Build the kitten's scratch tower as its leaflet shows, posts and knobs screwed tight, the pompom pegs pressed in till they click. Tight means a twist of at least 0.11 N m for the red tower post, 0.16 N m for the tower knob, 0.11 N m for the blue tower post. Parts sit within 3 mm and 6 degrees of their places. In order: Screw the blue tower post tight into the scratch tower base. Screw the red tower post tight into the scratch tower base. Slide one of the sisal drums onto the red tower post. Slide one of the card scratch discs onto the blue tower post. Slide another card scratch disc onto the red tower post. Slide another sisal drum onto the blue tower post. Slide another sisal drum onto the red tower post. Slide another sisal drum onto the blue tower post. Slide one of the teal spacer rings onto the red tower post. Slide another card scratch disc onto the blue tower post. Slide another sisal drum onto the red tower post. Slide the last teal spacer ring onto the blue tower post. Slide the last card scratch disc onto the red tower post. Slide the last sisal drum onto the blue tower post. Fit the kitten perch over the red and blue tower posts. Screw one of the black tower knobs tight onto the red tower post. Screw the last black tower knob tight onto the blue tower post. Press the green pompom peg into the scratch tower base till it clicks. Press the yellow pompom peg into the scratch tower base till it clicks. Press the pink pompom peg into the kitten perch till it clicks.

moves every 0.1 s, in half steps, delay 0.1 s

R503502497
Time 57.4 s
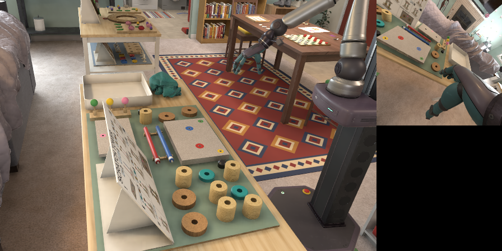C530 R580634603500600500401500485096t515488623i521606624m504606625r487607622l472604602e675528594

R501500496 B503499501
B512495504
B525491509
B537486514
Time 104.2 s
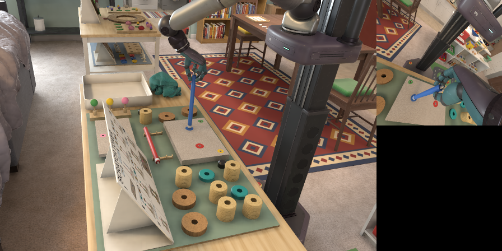C530 R514625552500600500599500511013t514532625i524561625m507560625r490543556l478542550e550525509

R501500502500406500500t501495500i500505500r500499504l500499503
R502498499500370500500r500498507l501498506
R504498499500358500500m500501500l500499502
R502498501500354500500r500500504l500500502e602474434
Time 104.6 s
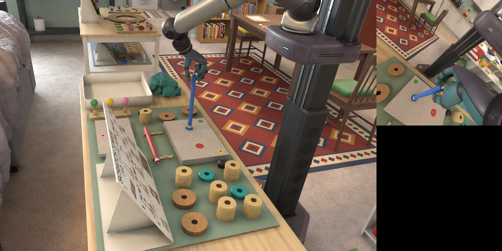C530 R514626552500600500586501551026t514526624i524567625m507567625r490541560l478540554e557524503

R501498502502354501500r500500502l500500502
R501498502502354501500r500500502
R501496502502354501500r500500502
R503496503502354501500l500500502
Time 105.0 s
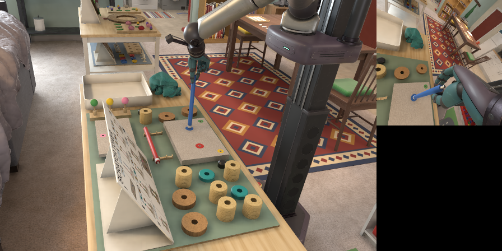C530 R514626552500600499517501598027t514526624i524567625m507568625r490540564l478540557e573518494

R503498503502354501500r500500501
R503498503502354501500l501500501
R503498503501354502500e440428583
R501498502499356502500e416444598
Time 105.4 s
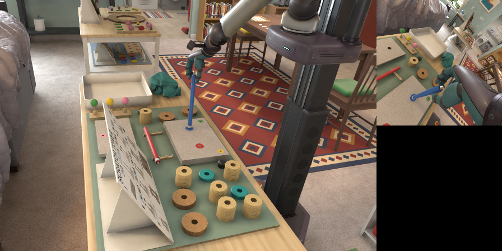C530 R514626552501600500437501578027t514526624i524567625m507568625r490540566l478540559e577506498

R504500499498354501500
R505498497496354499500e397484607
R505498497496354499500
R504498499496356499500e412516590
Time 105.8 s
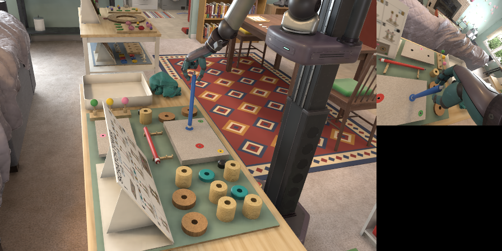C530 R514626552500600502400500503027t514526624i524567625m507568625r490540566l479540559e562499515

R506500502496356499500
R505500503496354499500e433540559
R505500505496354499500
R505498505499354498500
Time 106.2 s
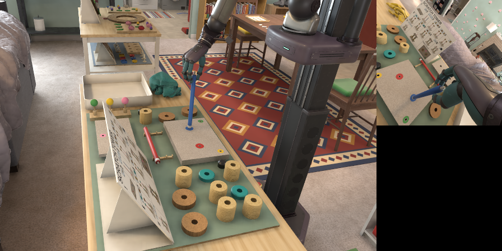C530 R514626551499600501432501427027t514526624i524567625m507568625r490540566l479540559e549502528

R504498507499356498500
R503498505501354498500e472554497
R503500505499356498500
R501500502501354498500
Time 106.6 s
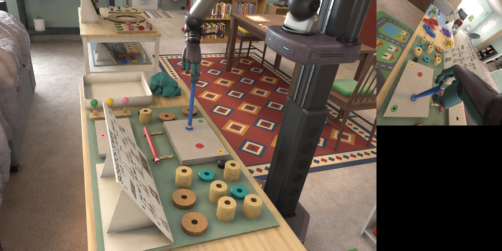C530 R514626552499600500511501401027t514526624i524567625m507568625r490540566l479540559e542510531

R501500502501356498500
R501498502500356500500
R501498502501356498500
R500498500501354498500
